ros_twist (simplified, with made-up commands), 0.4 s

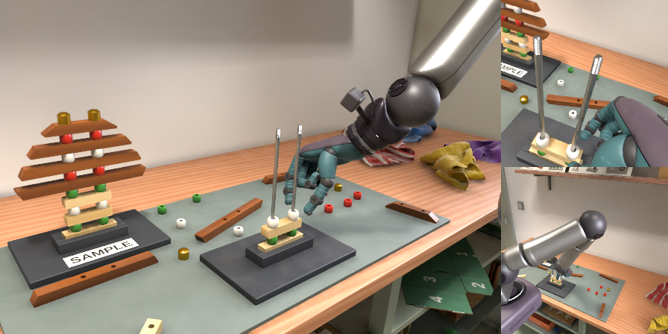R 465 48 106, 1 42 -91, 100 -1 1, 17, tips 15 25 125, 15 69 126, 7 43 69, -10 41 60, -22 40 55. Base. Camera 29 537 394, 71 -62 -33, -64 -77 4

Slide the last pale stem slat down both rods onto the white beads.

twist: {linear: {x: 0.007, y: -0.022, z: 0.197}, angular: {x: 0.00, y: 0.00, z: 0.23}}
gripper: {position: 0.016}
thumb: {thumb_x: 0.000, thumb_y: 0.000, thumb_z: 0.000}
index: {index_x: 0.000, index_y: -0.003, index_z: 0.000}
middle: {middle_x: 0.000, middle_y: -0.001, middle_z: 0.011}
ring: {ring_x: 0.000, ring_y: -0.002, ring_z: 0.015}
little: {little_x: 0.000, little_y: -0.001, little_z: 0.003}
cmd_vel: {linear: {x: 0.000, y: 0.000}, angular: {z: 0.000}}
